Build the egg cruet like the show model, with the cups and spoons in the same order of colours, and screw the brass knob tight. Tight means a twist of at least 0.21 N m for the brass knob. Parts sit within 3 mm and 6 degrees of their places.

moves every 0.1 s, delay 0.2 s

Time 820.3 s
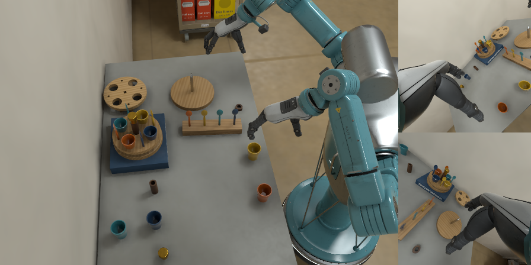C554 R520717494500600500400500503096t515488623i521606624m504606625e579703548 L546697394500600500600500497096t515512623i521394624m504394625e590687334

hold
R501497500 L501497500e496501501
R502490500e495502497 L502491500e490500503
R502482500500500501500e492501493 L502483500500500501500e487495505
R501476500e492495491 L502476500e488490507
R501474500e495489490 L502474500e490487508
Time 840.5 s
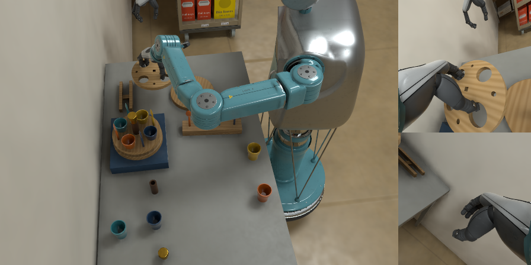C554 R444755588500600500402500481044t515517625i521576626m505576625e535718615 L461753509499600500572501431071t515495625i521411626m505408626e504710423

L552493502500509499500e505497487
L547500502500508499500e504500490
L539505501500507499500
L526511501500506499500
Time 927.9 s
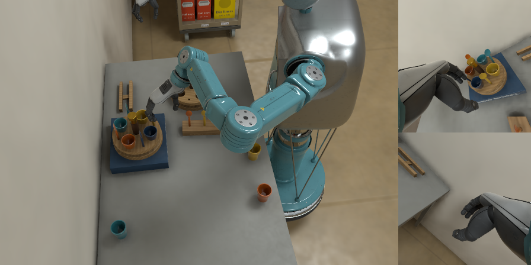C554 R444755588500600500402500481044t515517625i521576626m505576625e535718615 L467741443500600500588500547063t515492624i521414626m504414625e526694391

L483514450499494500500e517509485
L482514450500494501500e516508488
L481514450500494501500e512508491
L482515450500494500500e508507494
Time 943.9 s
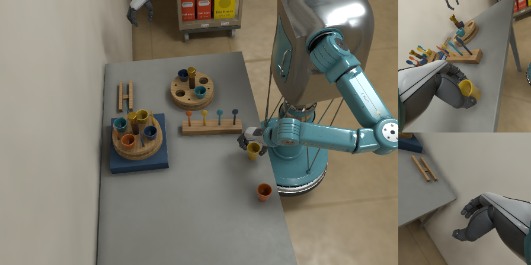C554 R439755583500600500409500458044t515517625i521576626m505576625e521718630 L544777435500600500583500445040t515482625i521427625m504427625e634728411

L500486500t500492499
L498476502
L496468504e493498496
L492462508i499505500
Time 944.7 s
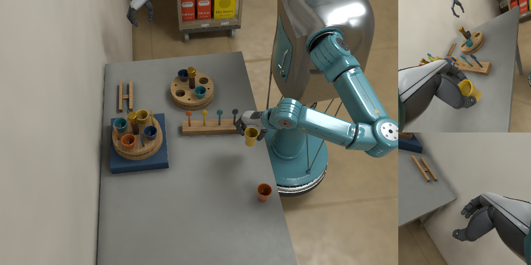C554 R439755583500600500409500458044t515517625i521576626m505576625e521718630 L538755440500600500583500445039t515481624i521428626m504428625e624722405

L467477534
L465483535
L464487536
L463490536e448463505
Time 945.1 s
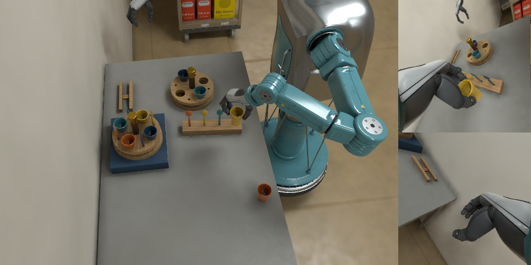C554 R439755583500600500409501458044t515517625i521576626m505576625e521718630 L525745454500600500583500445039t515481624i521428626m504428625e604707401

L463493537
L463495537
L463498537
L462501537
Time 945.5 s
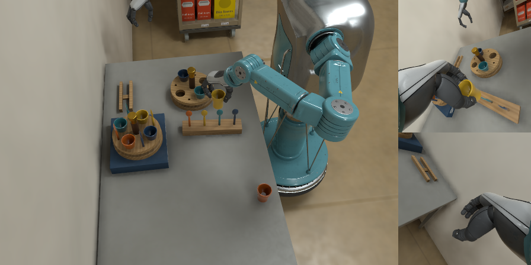C554 R439755583500600500409501458044t515517625i521576626m505576625e521718630 L510742470500600500583499445039t515482624i521428626m504428625e581692405

L462503537e452483528
L463507536e455486531
L463511535
L465517533
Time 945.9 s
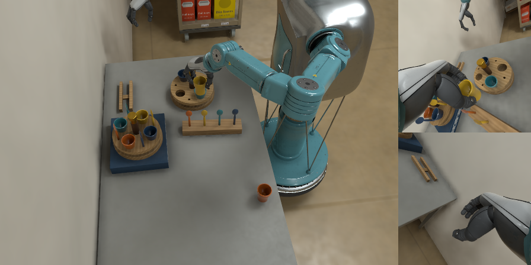C554 R439755583500600500409501458044t515517625i521576626m505576625e521718630 L495743486501600500583499445039t515482624i521428626m504428625e560685417

L467524530
L473530524
L481532516
L489531508500499501500e486511513
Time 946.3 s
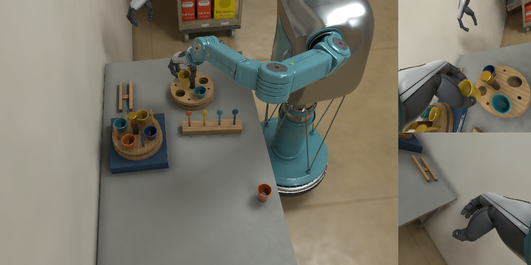C554 R439755583500600500409501458044t515517625i521576626m505576625e521718630 L482752500501600500583499444039t515482624i521428626m504428625e545687430

L495526503t499492499i500505499e492509507
L498517501
L499509499
hold
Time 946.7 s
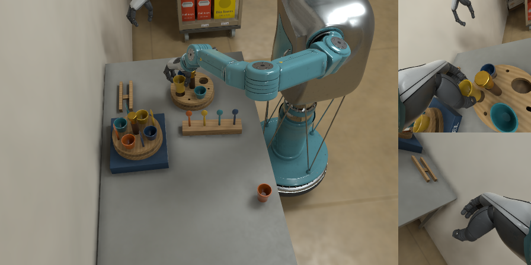C554 R439755583501600500409501458044t515517625i521576626m505576625e521718630 L479763502500600500584500445039t514482624i521429626m504428625e541692434

hold
hold
L501501500502500500500
L501503500503500500500
L501505500
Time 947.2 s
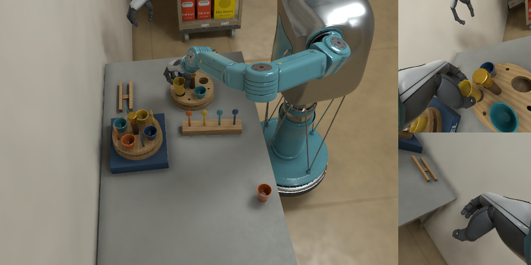C554 R439755583500600500409500458044t515517625i521576626m505576625e521718630 L479764502500600500584500445039t514482624i521429626m504428625e541692433

L500507500
L500509500
L500509500
L500510500
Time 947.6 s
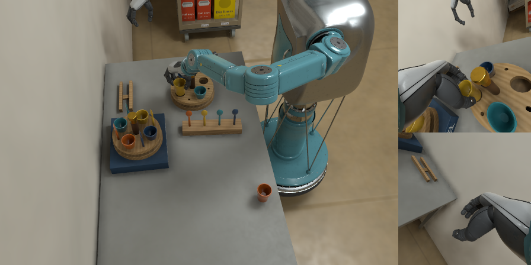C554 R439755583500600500409500458044t515517625i521576626m505576625e521718630 L479766502500600503584502445039t514482624i521429626m504428625e541694433

L500511500
L500512500
L500511500
L500506500
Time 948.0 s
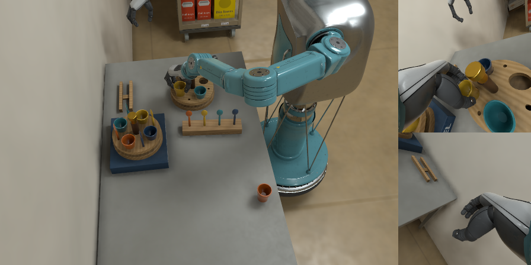C554 R439755583500600500409500458044t515517625i521576626m505576625e521718630 L479771502500600503584502445039t514482624i521429626m504428625e540697433

L500502500
Lt501492499
hold
hold
L500501500t501496500i500502500m500501500
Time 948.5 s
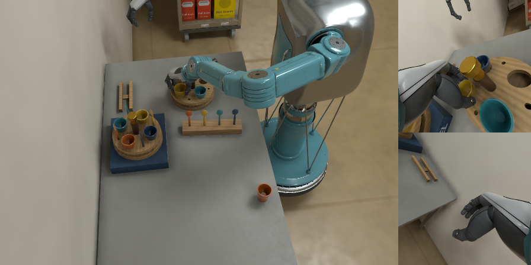C554 R439755583500600500409500458044t515517625i521576626m505576625e521718630 L479773502500600503584502445039t514482624i521428626m504427625e540698433

Lt499500500i500500501m500501500
L500502500t500501500i500499500m500499500
L500501500t500501500i500498500m500498500
L500491500t500502500i500498499m500497500
L501478499t500503500i500497500m500497500
L504469493t500508500i500490500m500492500e510481492
L510466485t501509500i500488500m500489500e516480486
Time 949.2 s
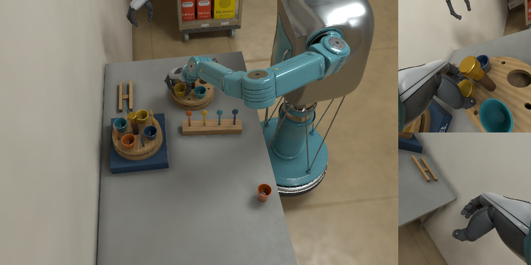C554 R439755583501600500409501458044t515517625i521576626m505576625e521718630 L479771502500600503584502445044t514484625i521426626m504425625e541696432

L518471473t501506500e526484475
L526478462e537490467
L530486455
L531490454
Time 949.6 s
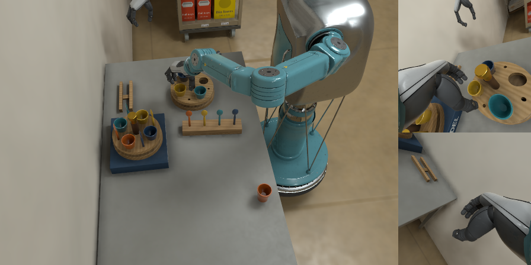C554 R439754583500600500409500458044t515517625i521576626m505576625e521718630 L484758494499600503584502445063t515492625i521414626m504414625e551690423

L531493453
L532494453
L532496453
L531497453499500499500
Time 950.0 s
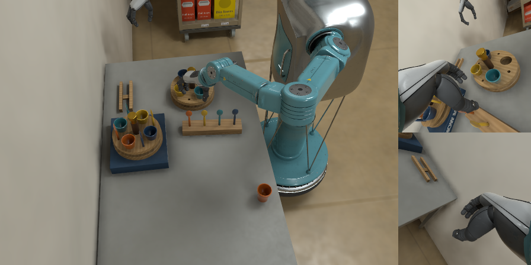C554 R439755583501600500409500458044t515517625i521576626m505576625e521718630 L497754474499600503584502445064t515493625i521414626m504414625e571694408

L531498452
L531498452
L532499452499501499500
L531499452
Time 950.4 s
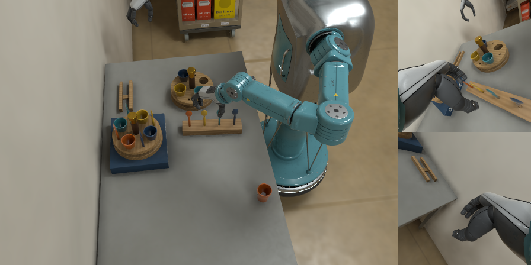C554 R439755583500600500409500458044t515517625i521576626m505576625e521718630 L510752454499600502584502445064t515493625i521414626m504414625e594703401

L531501452499500499500
L531501451e540526506
L532503451e535526508
L531504452499500499500e529523509
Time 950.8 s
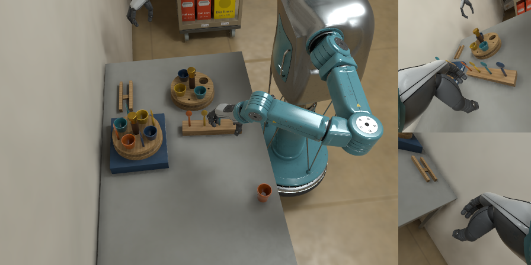C554 R439755583500600500409500458044t515517625i521576626m505576625e521718630 L523752435499600502583502445064t515493625i521414626m504414625e613714402

L531506452e526521510
L531508452
L531513452499500499500
L529517454
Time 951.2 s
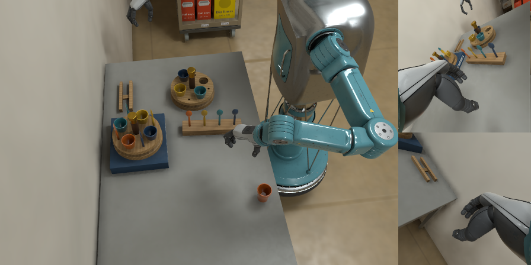C554 R439754583500600500409500458044t515517625i521576626m505576625e521718630 L535754415499600501583501445064t515493625i521414626m504414625e624723406

L525522461
L519525470e507508505
L512525482
L506521491
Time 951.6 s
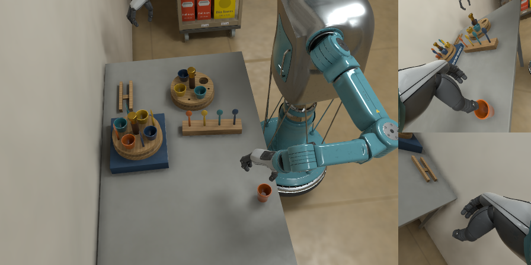C554 R439755583500600500409500458044t515517625i521576626m505576625e521718630 L547761398500600501583501445064t515493625i521414626m504414625e629726408

L502513496
hold
L500500500499500500500
hold
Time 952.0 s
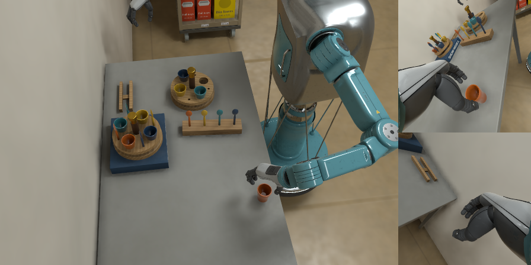C554 R439755583500600500409500458044t515517625i521576626m505576625e521718630 L549768394500600501583500445064t515493625i521414626m504414625e630727409

hold
L500510500
L500519500
L500522500
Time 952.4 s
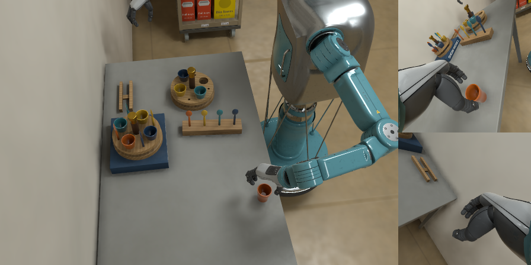C554 R439755583500600500409500458044t515517625i521576626m505576625e521718630 L549769394500600500583500445064t515493625i521414626m504414625e630727409

L500519501
L500511501e499505501
L500504500
hold
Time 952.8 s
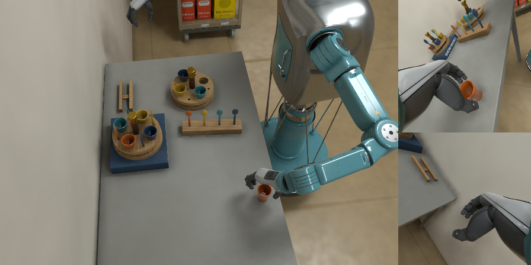C554 R439755583500600500409500458044t515517625i521576626m505576625e521718630 L549777394500600500583500445064t515493625i521414626m504414625e630728409

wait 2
Lt500497500i500502500m500503500
Lt500491500i500508500m500508500
Lt500488500i500511500m500512500
Lt500489500i500512500m500512500
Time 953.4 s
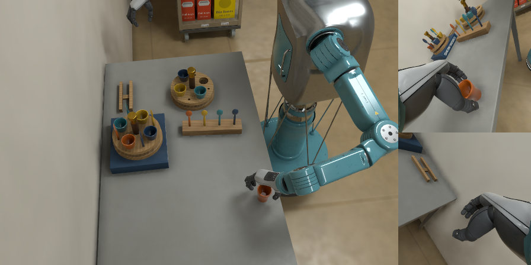C554 R439755583500600500409500458044t515517625i521576626m505576625e521718630 L549777394500600500583500445061t515491625i521415626m504415625e630729410

Lt500499500i500502500m500501500
Lt501494499i500504499m500501499
L500498500t501493499i500504499m501502499
L500490500t500492499
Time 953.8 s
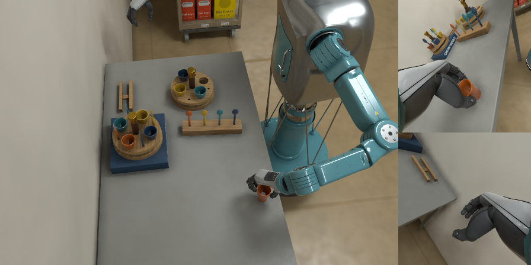C554 R439755583500600500409500458044t515517625i521576626m505576625e521718630 L549777394500600500583500445043t515482625i521425626m504425626e630729410

L499480501i499505500m500504500
L498470506500501500500t500493499
L496463511i500506499
L492460520500501500500e496495497
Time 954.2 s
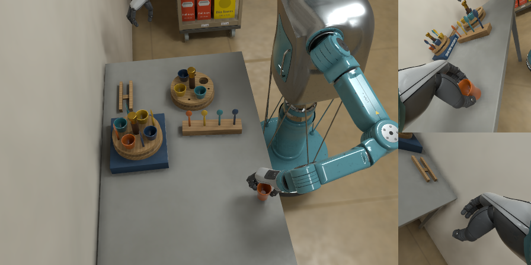C554 R439755583500600500409500458044t515517625i521576626m505576625e521718630 L549772394500600500583500445039t515480624i521426625m504426625e630727409

L489460528500502500500e494495496
L486464536e492494495
L484470541501502500500e490492494
L482475545501502500500e487491493
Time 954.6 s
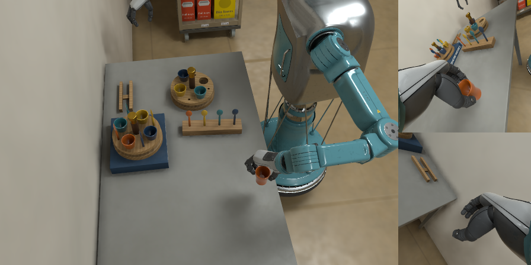C554 R439755583500600500409501458044t515517625i521576626m505576625e521718630 L545756403500600499582500443039t515480624i522427625m504426625e628725408

L481478547501502500500e483489492
L481482548
L481485549500502500500
L481489549500502500500
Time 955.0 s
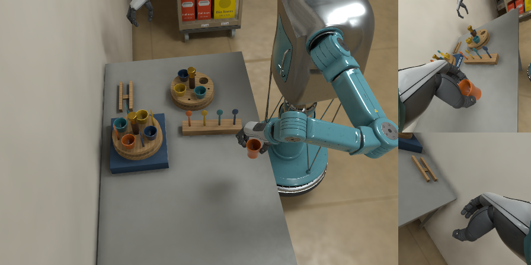C554 R439754583500600500409500458044t515517625i521576626m505576625e521717630 L538745423500600500581500441039t515480624i522427625m504426625e621720404

L480490550501502500500
L480492550501502500500
L480493550501502501500
L480494550
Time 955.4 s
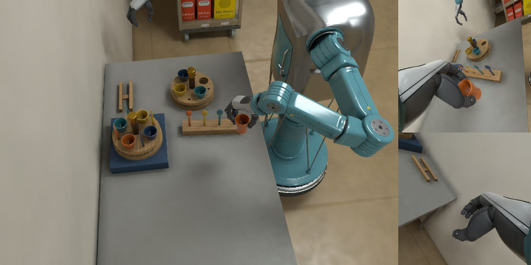C554 R439755583500600500409501458044t515517625i521576626m505576625e521718630 L530741444501600499579499439039t515480624i522427625m504426625e609710401

L480495551501502501500
L480497551
L479498550500502500500e450468512
L479500550e450469516
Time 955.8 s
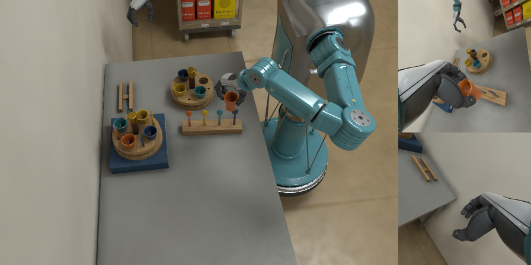C554 R439755583500600500409501458044t515517625i521576626m505576625e521718630 L522738465500600500577500437039t515480624i522427625m504426625e591699402

L479501550500501501500e450471522
L479504551501502501500e450477526
L479508550e451482530
L479512549501502501500e453488533
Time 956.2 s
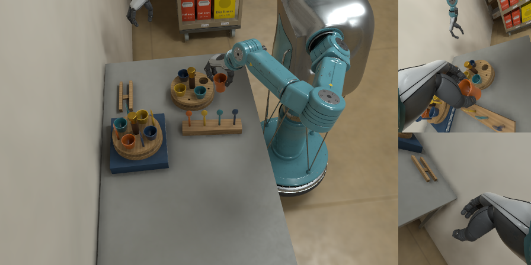C554 R439754583500600500409500458044t515517625i521576626m505576625e521718630 L514739486501600499576499435039t515480624i522427625m504426625e569686411

L480517547e456493535
L482524543500502501500
L484530538
L487534528501501501500
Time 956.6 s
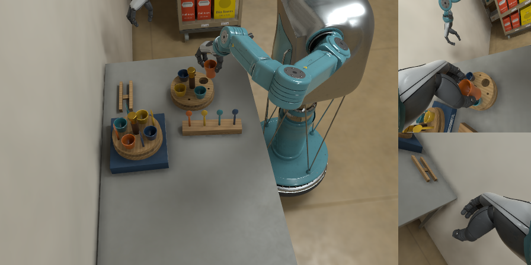C554 R439755583500600500409501458044t515517625i521576626m505576625e521718630 L507745507501600500574499433039t515480624i522427625m504426625e550683426

L491535518501501501500
L494531508
L497525503
L498514501
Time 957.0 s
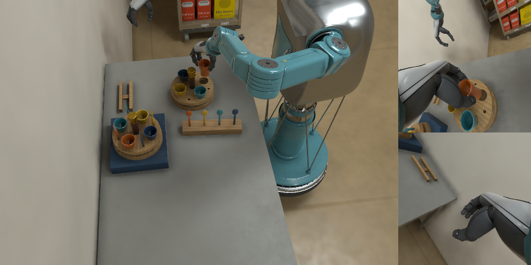C554 R439755583500600500409501458044t515517625i521576626m505576625e521718630 L503759518501600500573500432039t515480624i522427625m504426625e541690434

L500505500500501500500
L500500500e500497501
Lt501492499i499504500e500496502
hold
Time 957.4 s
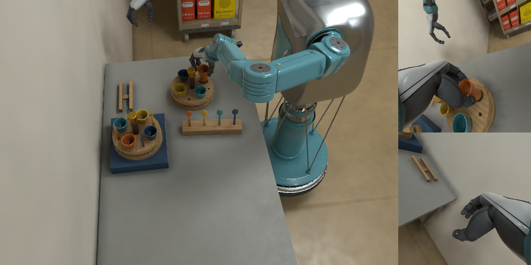C554 R439755583500600500409500458044t515517625i521576626m505576625e521718630 L502764518500600500572500431039t515480624i522427625m504426625e540693435

hold
L500501499499500502500
L500502499498500504500
L501505500
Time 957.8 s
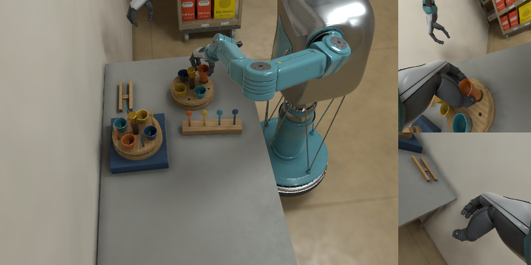C554 R439755583500600500409500458044t515517625i521576626m505576625e521718630 L502764518500600500572500431039t516480624i521427626m504426626e540692435

L500507500
L500509500
L500509500
L500510500
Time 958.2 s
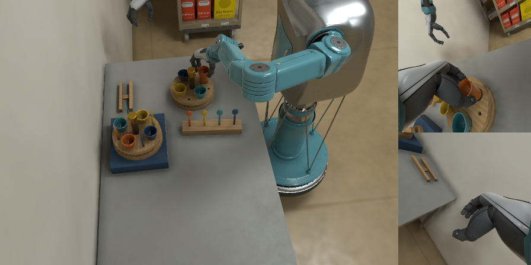C554 R439755583500600500409500458044t515517625i521576626m505576625e521718630 L502766518497600498572501431039t516480624i521427626m504426626e539694435

L500512500
L500512500
L500510500
L500506500
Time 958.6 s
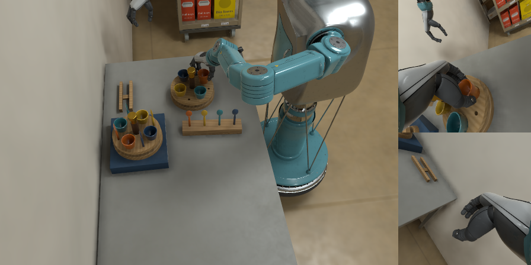C554 R439755583500600500409500458044t515517625i521576626m505576625e521718630 L502771518497600498572501431039t516480624i521427626m504426626e538698435

hold
hold
L500501500t500494499i500504499
Lt500498500i500501500m500501500
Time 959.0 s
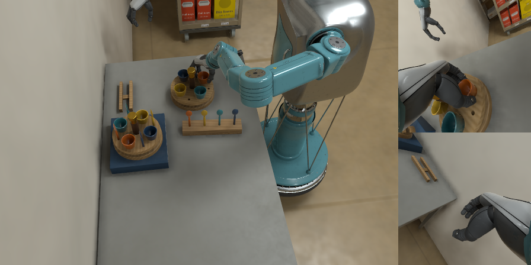C554 R439755583500600500409500458044t515517625i521576626m505576625e521718630 L502773518497600498572501431039t516480624i521427626m504426626e538699435

L500502500t500501500i500499500m500499500
L500500500t500501500i500498500m500498500
L500491500t500502500i500498500m500498500
L501480499t500502500i500497500m500497500e504482498
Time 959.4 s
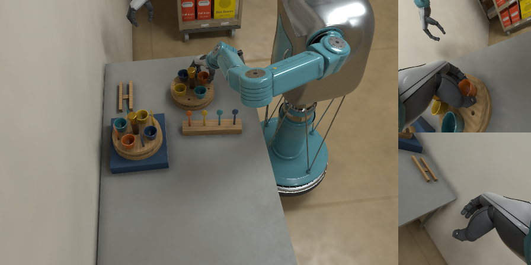C554 R439755583500600500409500458044t515517625i521576626m505576625e521718630 L502773518497600498572501431041t515481625i521426626m504425626e538699435

L506471495500504500500t500506500i500494500m500495500
L512469488500509499500t500510500i500490500m500490500
L518472475500514499500i500491500
L522478463500517499500
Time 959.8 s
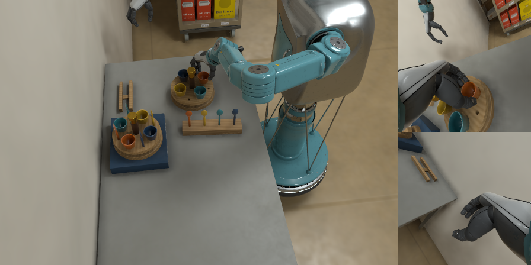C554 R439755583501600500409501458044t515517625i521576626m505576625e521718630 L503764517497600498570501428050t515486625i521421626m504421626e542691432

L519482455500518499500
L512485452500519499500
L503488450500520498500
L496490448500520498500
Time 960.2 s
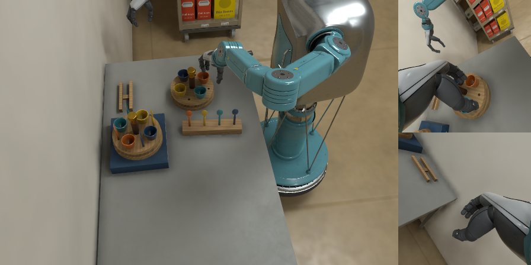C554 R439754583500600500409500458044t515517625i521576626m505576625e521718630 L511755501497600499551501414064t515493625i521414626m504414626e559689417

L489492449500519498500
L485494451500519499500
L483498456500518499500e497508500
L483502462499515499500e491504504
